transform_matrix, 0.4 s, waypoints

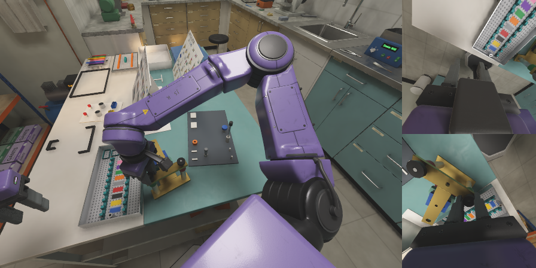R 388 -72 144, 0 0 -100, -59 81 0, 27. L 454 187 201, 0 0 -100, -16 -99 0, 42. Base. Head -40 49. Camera 110 -50 600, 51 -42 -75, -64 -77 0
right matrix: -0.810 -0.587 -0.002 0.388 -0.587 0.810 0.004 -0.072 -0.001 0.005 -1.000 0.144; gripper: 0.027
left matrix: 0.988 -0.157 -0.002 0.454 -0.157 -0.988 0.001 0.187 -0.002 0.000 -1.000 0.201; gripper: 0.042
base: 0.000 0.000 0.000
head: -0.698 0.850

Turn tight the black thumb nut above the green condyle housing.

right matrix: -0.993 0.115 0.001 0.388 0.115 0.993 0.005 -0.072 0.000 0.005 -1.000 0.144; gripper: 0.018
left matrix: 0.988 -0.156 -0.001 0.454 -0.156 -0.988 0.000 0.187 -0.001 0.000 -1.000 0.201
head: -0.696 0.850
